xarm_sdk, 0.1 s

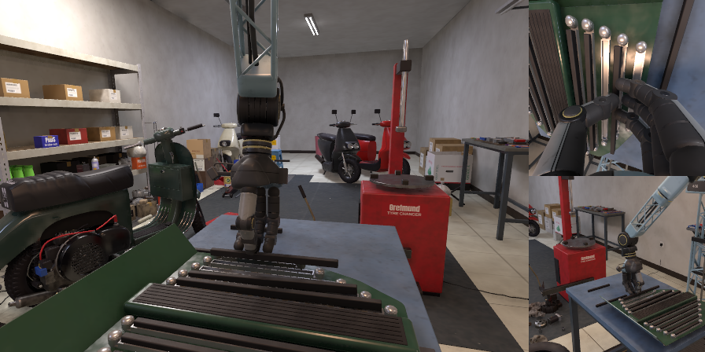R 632 -82 896, 3 26 -97, -13 -96 -26, 3, tips 0 -8 173, 30 6 175, 0 19 178, -30 6 175. Camera 524 501 1142, 14 -97 -18, -99 -13 -2
arm.set_servo_cartesian([632.1, -82.4, 896.0, -165.1, 0.1, -7.5])
arm.set_gripper_position(17)
arm.move_thumb(0.0, -7.8, 172.6)
arm.move_index(30.3, 6.0, 175.2)
arm.move_middle(0.0, 18.5, 177.7)
arm.move_ring(-30.3, 6.0, 175.1)

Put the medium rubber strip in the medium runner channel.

arm.set_servo_cartesian([637.5, -79.0, 894.6, -165.0, -0.1, -7.5])
arm.set_gripper_position(0)
arm.move_thumb(0.0, 7.4, 163.7)
arm.move_index(30.3, -5.7, 169.6)
arm.move_middle(0.0, 18.4, 177.8)
arm.move_ring(-30.3, -5.7, 169.4)
